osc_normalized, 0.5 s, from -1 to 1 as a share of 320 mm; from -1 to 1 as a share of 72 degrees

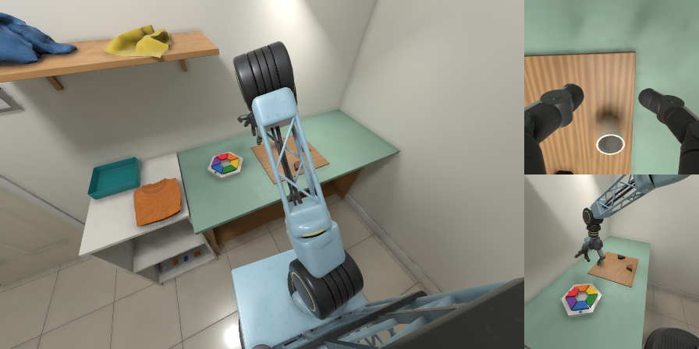R 828 -43 111, 4 1 -100, 100 4 4, 58, tips 0 -42 176, 30 121 161, 0 40 178, -30 121 161. Camera 15 180 741, 63 -20 -75, -30 -95 0

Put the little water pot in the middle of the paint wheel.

[0.030, -0.304, -0.005, 0.001, 0.002, -0.024, 0.22, 0.000, 0.000, 0.000, 0.000, 0.004, 0.000, 0.000, 0.000, 0.000, 0.000, 0.004, 0.000]
